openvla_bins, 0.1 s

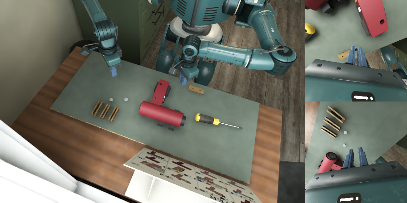R -165 -126 879, -3 54 84, -47 -75 46, 16. L 135 -91 949, -3 53 84, -48 -75 46, 8. Base. Camera 839, 3 -53 -85

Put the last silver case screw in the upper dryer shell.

128 128 128 128 128 128 37 111 125 124 128 128 128 13 128 128 128
